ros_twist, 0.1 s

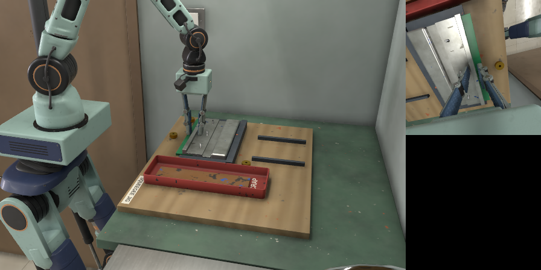R 369 184 71, 0 1 -100, -100 -4 0, 23. Base. Camera 715 -982 644, -24 86 -44, 96 26 0

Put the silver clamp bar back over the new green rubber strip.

twist: {linear: {x: -0.030, y: 0.008, z: 0.071}, angular: {x: 0.00, y: 0.00, z: 1.00}}
gripper: {position: 0.023}
cmd_vel: {linear: {x: 0.000, y: 0.000}, angular: {z: 0.00}}
